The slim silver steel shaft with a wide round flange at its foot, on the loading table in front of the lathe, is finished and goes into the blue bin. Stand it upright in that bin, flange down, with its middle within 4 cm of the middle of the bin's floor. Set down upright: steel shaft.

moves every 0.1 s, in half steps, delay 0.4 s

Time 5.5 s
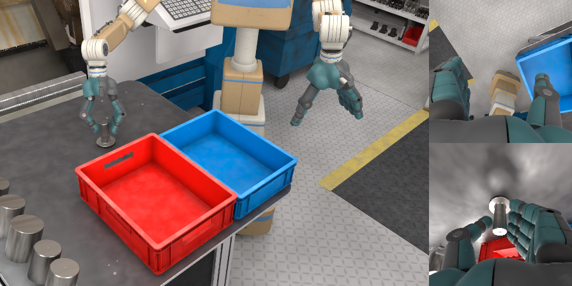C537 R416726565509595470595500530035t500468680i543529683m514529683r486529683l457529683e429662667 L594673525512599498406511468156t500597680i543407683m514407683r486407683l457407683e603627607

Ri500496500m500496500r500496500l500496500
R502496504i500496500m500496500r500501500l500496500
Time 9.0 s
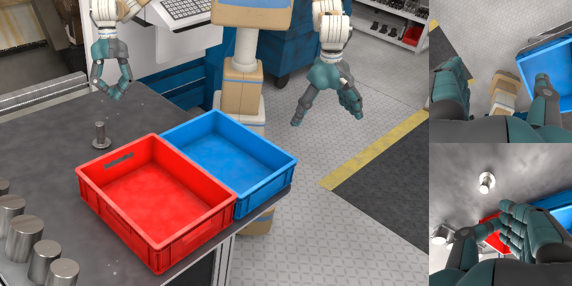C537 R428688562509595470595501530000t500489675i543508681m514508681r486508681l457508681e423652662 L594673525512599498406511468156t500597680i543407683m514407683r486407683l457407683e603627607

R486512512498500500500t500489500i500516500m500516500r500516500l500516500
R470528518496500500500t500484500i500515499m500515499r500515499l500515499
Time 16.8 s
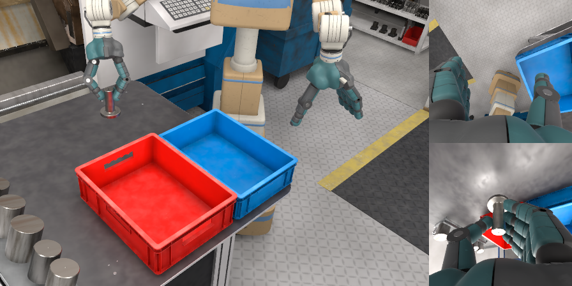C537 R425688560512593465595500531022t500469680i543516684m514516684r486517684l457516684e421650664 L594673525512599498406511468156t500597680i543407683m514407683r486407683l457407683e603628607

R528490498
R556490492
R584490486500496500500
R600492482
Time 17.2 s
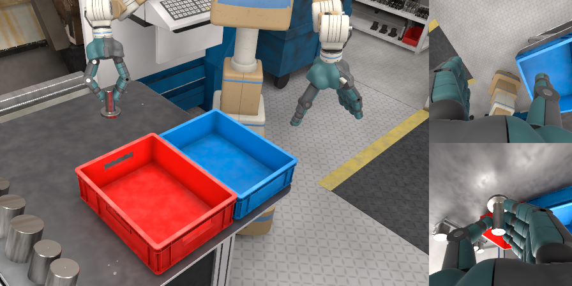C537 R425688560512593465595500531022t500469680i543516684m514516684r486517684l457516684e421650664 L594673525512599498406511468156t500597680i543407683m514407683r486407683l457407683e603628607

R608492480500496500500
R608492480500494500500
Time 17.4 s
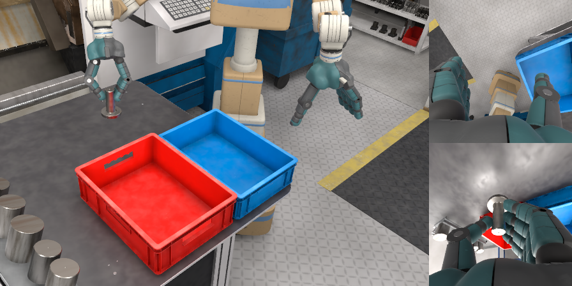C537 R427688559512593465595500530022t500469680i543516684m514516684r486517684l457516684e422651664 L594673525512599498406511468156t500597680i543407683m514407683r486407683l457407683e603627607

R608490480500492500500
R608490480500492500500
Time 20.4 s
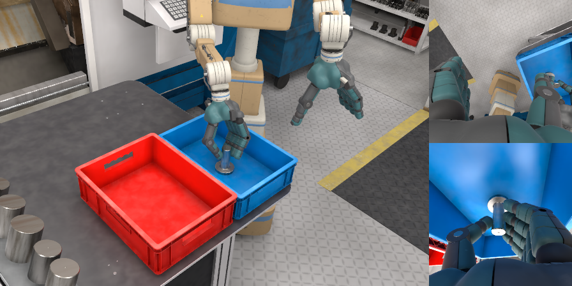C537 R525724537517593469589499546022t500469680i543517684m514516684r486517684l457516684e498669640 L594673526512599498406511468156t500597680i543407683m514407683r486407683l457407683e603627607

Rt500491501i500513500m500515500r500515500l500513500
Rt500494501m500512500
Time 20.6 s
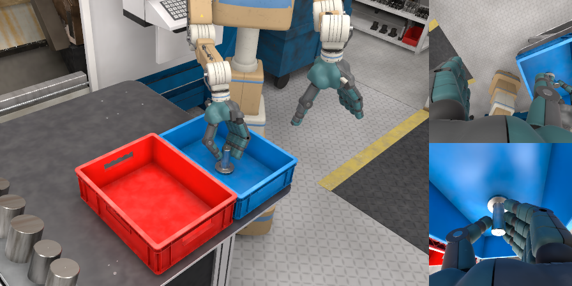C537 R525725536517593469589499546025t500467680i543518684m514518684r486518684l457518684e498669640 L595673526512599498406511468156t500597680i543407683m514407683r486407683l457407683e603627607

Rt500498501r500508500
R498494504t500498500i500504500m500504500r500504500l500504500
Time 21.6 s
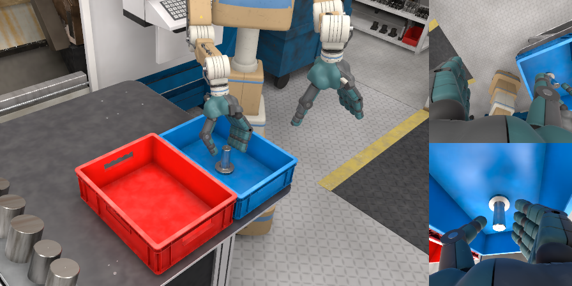C537 R523718539517593469589499546066t500452681i543544684m514544684r486544684l457544684e497671642 L594673525512599498406511468156t500597680i543407683m514407683r486407683l457407683e603628607

R490446518
R492458514
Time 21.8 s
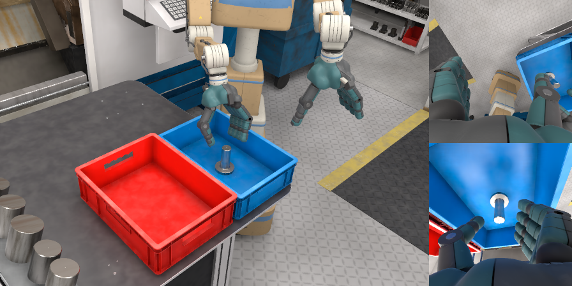C537 R522710542517593469589499546076t500448681i543549684m514549684r486549684l457549684e496672642 L595673526512599498406511468156t500597680i543407683m514407683r486407683l457407683e603628607

R496476510
hold
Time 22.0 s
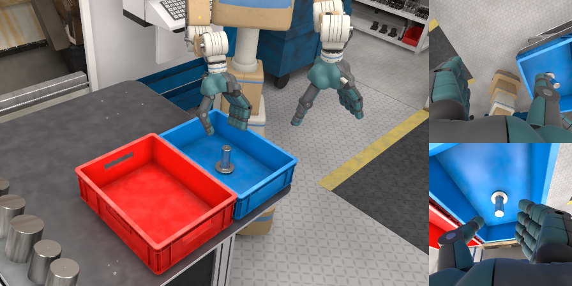C537 R520701545517593469589499546076t500447681i543549684m514549684r486549684l457549684e495672642 L595673526512599498406511468156t500597680i543407683m514407683r486407683l457407683e603627607

R500496502
hold
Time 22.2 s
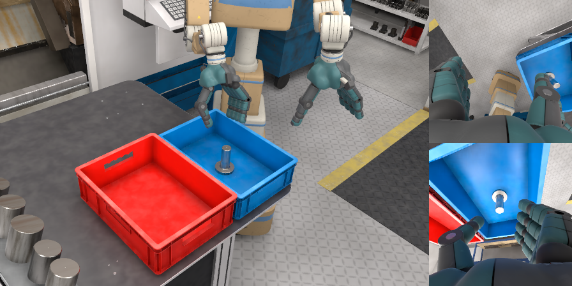C537 R519695547517593469589499546076t500447681i543549684m514549684r486549684l457549684e494671641 L594673526512599498406511468156t500597680i543407683m514407683r486407683l457407683e603627607

hold
R498498504
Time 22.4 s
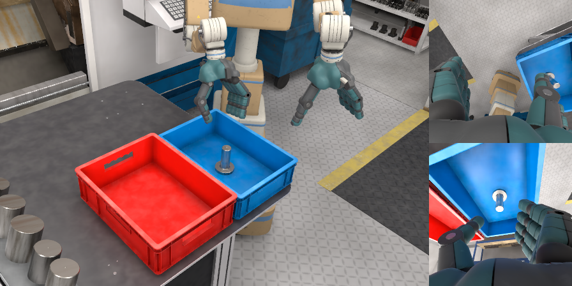C537 R518693547517593469589499546076t500447681i543549684m514549684r486549684l457549684e494671641 L594673526512599498406511468156t500597680i543407683m514407683r486407683l457407683e603627607

R496498504
R494500504
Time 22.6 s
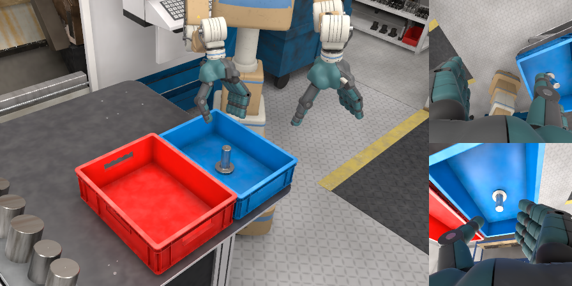C537 R519693547517594469589499546076t500447681i543549684m514549684r486549684l457549684e494670641 L594673526512599498406511468156t500597680i543407683m514407683r486407683l457407683e603627607

hold
R498498504
hold
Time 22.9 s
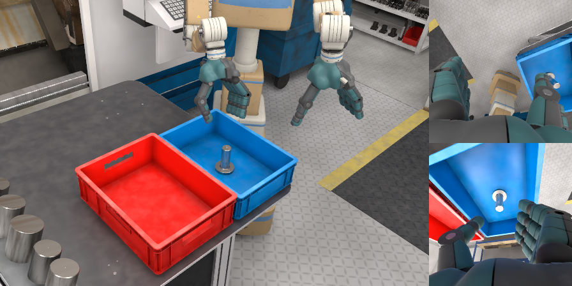C537 R519693547517594469589499546076t500447681i543549684m514549684r486549684l457549684e494670640 L594673526512599498406511468156t500597680i543407683m514407683r486407683l457407683e603628607

hold
hold
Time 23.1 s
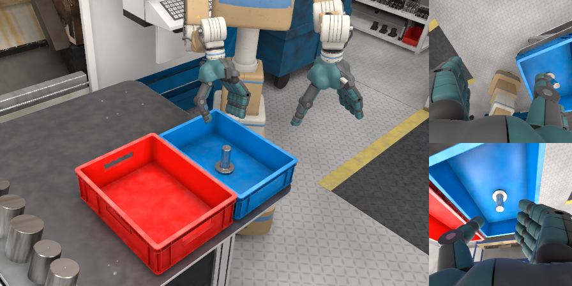C537 R518693547517594469589499546076t500447681i543549684m514549684r486549684l457549684e493670641 L594673526512599498406511468156t500597680i543407683m514407683r486407683l457407683e603628607

hold
hold
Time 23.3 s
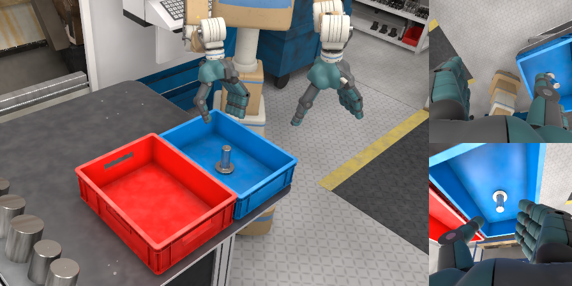C537 R518693548517594469589499546076t500447681i543549684m514549684r486549684l457549684e493671641 L594673526512599498406511468156t500597680i543407683m514407683r486407683l457407683e603628607

hold
hold
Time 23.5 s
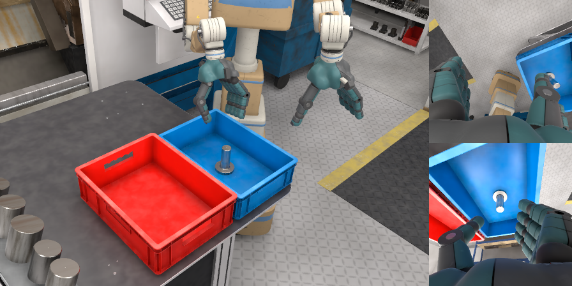C537 R518693548517594469589499546076t500447681i543549684m514549684r486549684l457549684e493671641 L594673526512599498406511468156t500597680i543407683m514407683r486407683l457407683e603628607

hold
hold
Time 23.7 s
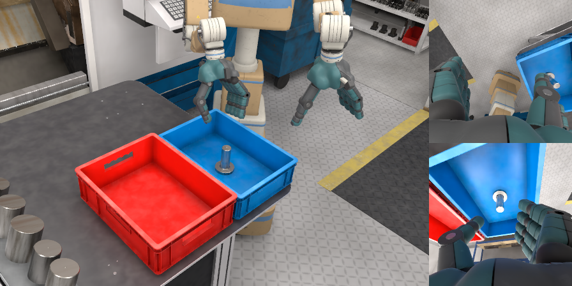C537 R518693548517594469589499546076t500447681i543549684m514549684r486549684l457549684e493671641 L594673526512599498406511468156t500597680i543407683m514407683r486407683l457407683e603628607

hold
hold
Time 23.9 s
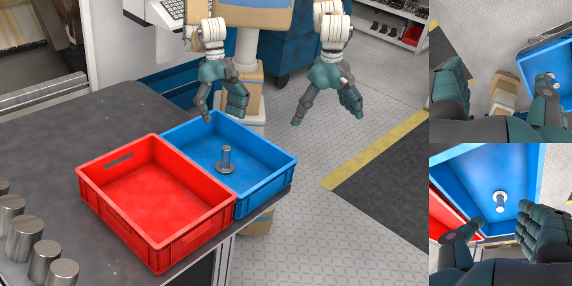C537 R518693548517594469589499546076t500447681i543549684m514549684r486549684l457549684e493671641 L594673526512599498406511468156t500597680i543407683m514407683r486407683l457407683e603628607

done
